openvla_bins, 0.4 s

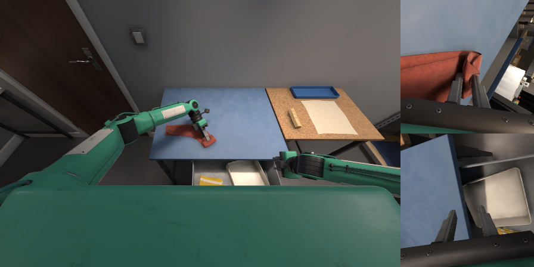R 380 149 668, -1 17 99, 1 99 -17, 39. L 39 30 804, 44 87 24, 39 5 -92, 17. Base. Head 0 57. Camera 907, 0 -54 -84

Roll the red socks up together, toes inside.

128 128 128 128 128 128 89 121 115 126 131 126 129 85 128 128 128 128 128
